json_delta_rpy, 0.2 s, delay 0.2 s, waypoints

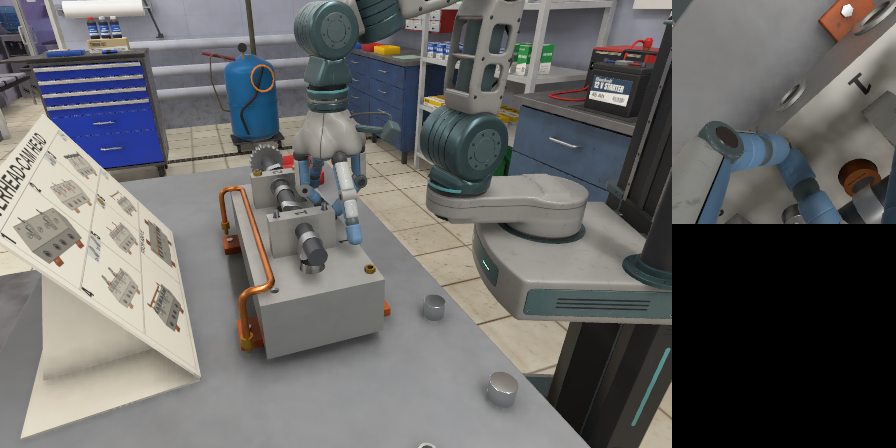R 447 131 122, 0 0 -100, 92 38 0, 0, tips 0 -8 155, 108 0 150, 0 6 155, -108 0 150. Base. Camera 386 738 413, 8 -88 -47, -100 -8 -3

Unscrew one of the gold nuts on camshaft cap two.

{"arm": {"position": {"x": -0.3, "y": -0.2, "z": 1.1}, "rotation": {"roll": 0.1, "pitch": -0.3, "yaw": 1.0}, "grip": 0.12, "thumb": {"thumb_x": 0.0, "thumb_y": -11.6, "thumb_z": 2.4}, "index": {"index_x": 16.2, "index_y": 0.0, "index_z": -12.0}, "middle": {"middle_x": 0.0, "middle_y": 13.1, "middle_z": 1.8}, "ring": {"ring_x": -15.6, "ring_y": 0.0, "ring_z": -11.8}}, "base": {"forward": 1.0, "left": 0.0, "turn_left": 0.0}}
